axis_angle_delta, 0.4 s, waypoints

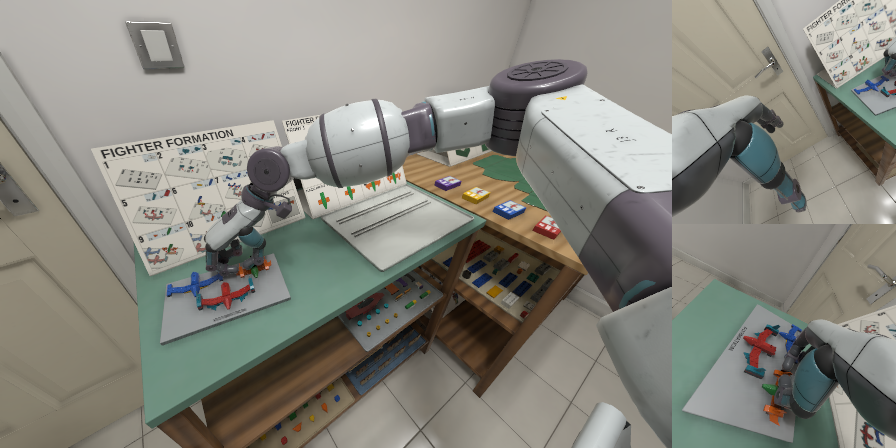R 715 -95 24, 0 -3 -100, 26 97 -3, 2, tips 25 42 133, 28 72 135, 9 56 78. L 541 345 244, 0 0 -100, -100 0 0, 119, tips 22 14 152, 30 -130 154, 6 -130 154. Base. Head -34 36. Camera 250 -49 450, 68 -45 -58, -55 -83 0

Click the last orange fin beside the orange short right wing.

right position: 0.0 0.1 3.3; rotation: 0.98 -0.15 -0.15 0.1; gripper: 0.1; thumb: 0.0 0.1 0.0; index: -0.1 0.1 0.0; middle: 0.0 -0.1 1.1
left position: 0.0 0.0 0.0
base: 0.0 0.0 0.0
head: 0.1 0.0
